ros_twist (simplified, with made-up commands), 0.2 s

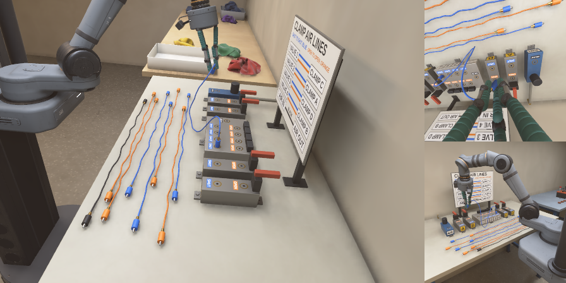R 611 231 1026, 28 -12 -95, -49 84 -25, 17. Base. Camera 603 -795 1362, 3 84 -54, 100 2 10

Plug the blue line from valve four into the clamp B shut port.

twist: {linear: {x: 0.112, y: -0.092, z: -0.107}, angular: {x: -0.89, y: -0.37, z: 0.44}}
gripper: {position: 0.000}
cmd_vel: {linear: {x: 0.000, y: 0.000}, angular: {z: 0.00}}
